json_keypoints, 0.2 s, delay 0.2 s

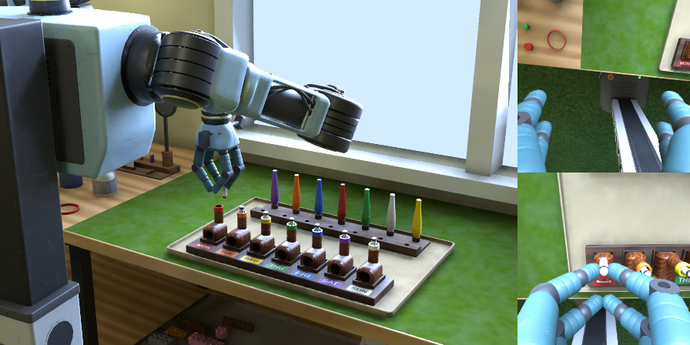R 393 -92 919, 1 0 -100, -10 -100 0, 5, tips 19 -10 131, 19 11 131, -19 6 129, -19 -8 129. L 323 182 1087, 0 0 -100, 0 -100 0, 112, tips 19 66 131, 19 -66 131, -19 -66 131, -19 66 131. Base. Camera -828 -816 1439, 84 43 -33, 46 -89 -1
{"right": {"points": [391.4, -91.6, 1039.4, 394.3, -79.3, 919.4, 391.9, -104.0, 919.4], "thumb": [18.7, -10.2, 130.7], "index": [18.6, 10.9, 131.1], "middle": [-18.6, 5.8, 129.5], "ring": [-18.6, -8.1, 129.3]}, "left": {"points": [323.2, 181.8, 1207.1, 322.9, 116.0, 1087.1, 322.9, 247.7, 1087.1], "thumb": [18.6, 66.1, 131.0], "index": [18.6, -66.1, 131.1], "middle": [-18.6, -66.1, 131.1], "ring": [-18.6, 66.1, 131.0]}, "base": [0.0, 0.0, 0.000]}

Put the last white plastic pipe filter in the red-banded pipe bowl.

{"right": {"points": [371.1, -89.1, 1038.1, 372.1, -79.4, 918.1, 370.1, -99.3, 918.1], "thumb": [18.7, -6.4, 129.3], "index": [18.6, 4.3, 128.6], "middle": [-18.6, 4.5, 128.9], "ring": [-18.6, -6.5, 128.7]}, "left": {"points": [323.3, 181.8, 1207.1, 323.0, 115.9, 1087.1, 323.0, 247.6, 1087.2]}}
